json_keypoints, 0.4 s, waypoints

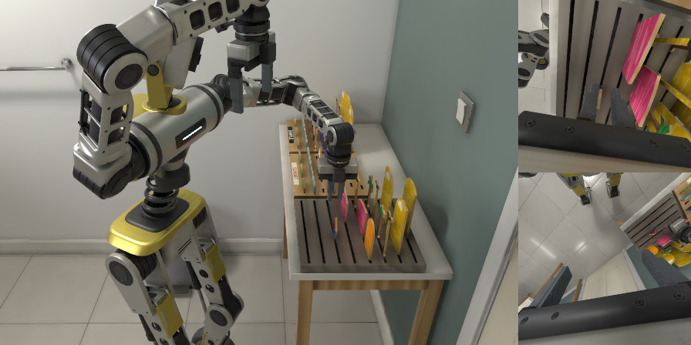R 279 1 558, 0 0 -100, 0 100 0, 110. L 370 324 133, 0 0 -100, 88 48 0, 19. Base. Camera 711 -759 927, -41 74 -54, 88 48 -1
{"right": {"points": [279.0, 0.9, 678.2, 279.1, -64.1, 558.2, 279.0, 65.9, 558.2]}, "left": {"points": [370.3, 323.9, 253.4, 387.6, 333.5, 133.4, 353.0, 314.8, 133.4]}, "base": [0.0, 0.0, 0.000]}

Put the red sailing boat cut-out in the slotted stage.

{"right": {"points": [279.3, 0.9, 678.5, 279.3, -64.1, 558.5, 279.3, 65.9, 558.5]}, "left": {"points": [396.2, 274.8, 239.1, 413.8, 284.3, 119.1, 379.3, 265.6, 119.0]}}
